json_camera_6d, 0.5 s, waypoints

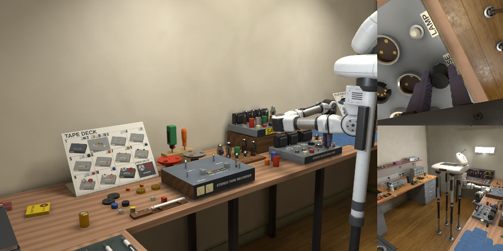R 796 105 1951, 3 98 20, 31 19 -93, 24. Base. Camera 610, -3 -98 -21
{"arm": {"position": [0.796, 0.105, 1.951], "rotation": [0.949, -0.093, 0.301, 0.313, 0.185, -0.931], "gripper": 0.024}, "base": [0.000, 0.000, 0.000]}

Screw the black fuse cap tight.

{"arm": {"position": [0.795, 0.105, 1.952], "rotation": [0.675, 0.134, -0.726, -0.737, 0.160, -0.656], "gripper": 0.018}, "base": [0.000, 0.000, 0.000]}
